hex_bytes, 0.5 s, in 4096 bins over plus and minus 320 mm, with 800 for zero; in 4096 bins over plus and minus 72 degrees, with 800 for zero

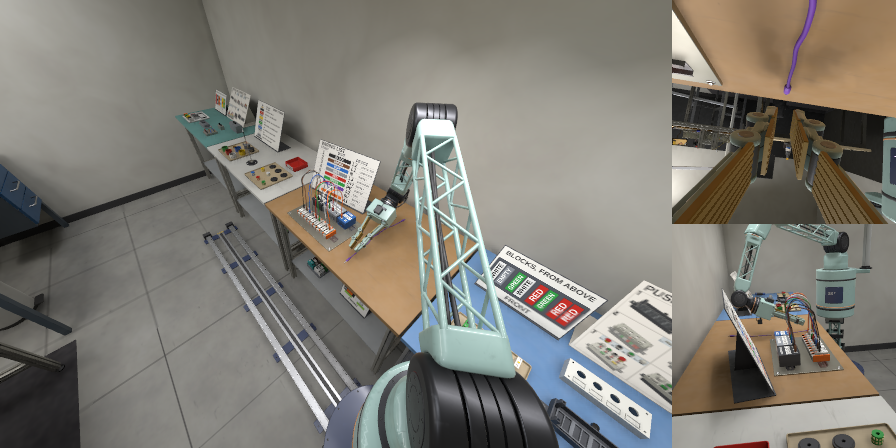R 92 797 679, -63 42 -65, 72 0 -69, 19. Base. Head -20 44. Camera 861, 0 70 72, 100 0 0

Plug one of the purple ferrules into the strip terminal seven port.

82D804851800800800E4F800800800800800
